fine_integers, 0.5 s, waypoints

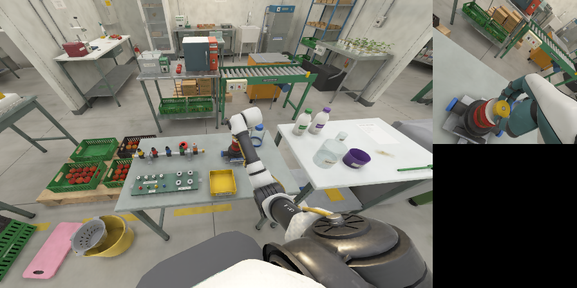R 558 -360 147, -1 0 -100, 95 -30 0, 23, tips 16 27 124, 24 66 125, 5 65 125, -10 40 63, -21 39 56. Base. Head -22 46. Camera 66 -34 685, 64 -26 -72, -38 -93 0
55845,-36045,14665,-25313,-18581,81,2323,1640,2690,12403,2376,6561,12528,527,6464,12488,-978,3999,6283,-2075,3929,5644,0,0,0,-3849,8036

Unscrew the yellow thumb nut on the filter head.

55785,-36070,14762,-11798,-29041,56,773,1827,6083,11007,2174,4747,11923,528,4858,11790,-969,4092,5736,-2109,4061,5243,7,-11,2,-3845,8036
